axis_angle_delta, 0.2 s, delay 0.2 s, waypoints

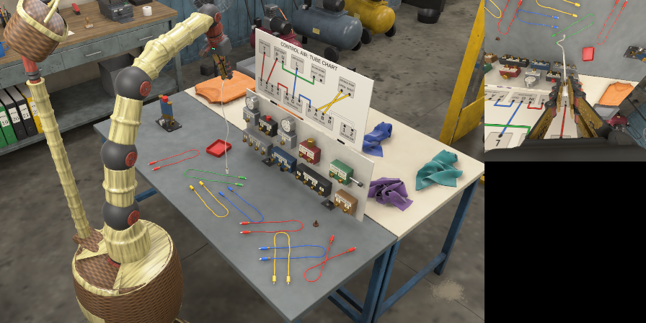R 680 52 541, 31 -1 -95, 2 100 0, 11. Base. Camera -584 -1046 1394, 61 50 -61, 62 -78 -2

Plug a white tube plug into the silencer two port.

position: -0.2 -8.4 -0.5; rotation: -0.51 0.08 -0.86 0.7; gripper: 0.0
base: 0.0 0.0 0.0
